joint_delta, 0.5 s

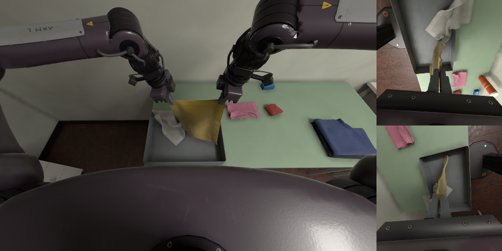R joints 124 42 -113 120 -71 16 85, 437 -130 463, 12 9 -99, -99 12 -11, 4. L joints 106 39 -102 111 -69 11 67, 462 70 427, 7 -25 -96, 99 -12 11, 3. Torso joints 939. Base. Head 0 62. Camera 121 0 851, 47 0 -88, 0 -100 0

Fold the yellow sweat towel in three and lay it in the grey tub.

R477460491397512494419502 L493481497423507499462497 B500500500
